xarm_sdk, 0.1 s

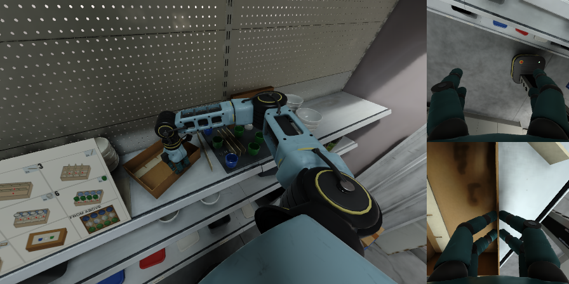R 474 -187 58, 0 0 -100, -98 -21 0, 0, tips 18 -6 131, 19 8 131, -19 8 131, -19 -6 131. L 342 441 124, 0 0 -100, 0 -100 0, 112, tips 19 66 131, 19 -66 131, -19 -66 131, -19 66 131. Base. Head -42 43. Camera 115 -54 543, 54 -49 -69, -67 -74 0
right.set_servo_cartesian([474.5, -187.2, 58.2, -180.0, 0.0, -78.2])
right.set_gripper_position(0)
right.move_thumb(18.3, -6.3, 130.5)
right.move_index(18.6, 7.5, 130.6)
right.move_middle(-18.6, 7.8, 130.6)
right.move_ring(-18.6, -6.2, 130.5)
left.set_servo_cartesian([341.9, 440.9, 124.0, 179.9, 0.1, 0.0])
left.set_gripper_position(850)
left.move_thumb(18.6, 66.1, 131.0)
left.move_index(18.6, -66.1, 131.0)
left.move_middle(-18.6, -66.1, 131.0)
left.move_ring(-18.6, 66.1, 131.0)
base.move(0.0, 0.0, 0.0)
head.move(-42.0, 43.3)

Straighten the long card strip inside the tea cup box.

right.set_servo_cartesian([471.7, -180.3, 57.7, -180.0, -0.1, -85.2])
right.move_thumb(18.4, 3.6, 126.3)
right.move_index(18.6, -6.6, 123.6)
right.move_middle(-18.6, -7.8, 123.2)
right.move_ring(-18.6, 7.3, 123.5)
left.set_servo_cartesian([341.9, 441.1, 123.9, 179.9, 0.2, 0.0])
base.move(-0.1, 0.0, 0.0)
